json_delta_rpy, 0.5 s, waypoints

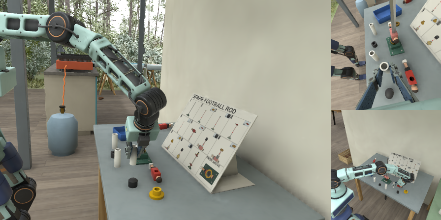R 525 -275 89, 1 61 -79, 100 -3 -1, 23. Base. Camera 312 -1081 453, 36 90 -23, 93 -35 7

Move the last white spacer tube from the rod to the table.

{"arm": {"position": {"x": 0.6, "y": 0.7, "z": -44.4}, "rotation": {"roll": -0.4, "pitch": -0.3, "yaw": -0.2}, "grip": 0.09}, "base": {"forward": 0.2, "left": 0.2, "turn_left": 0.0}}
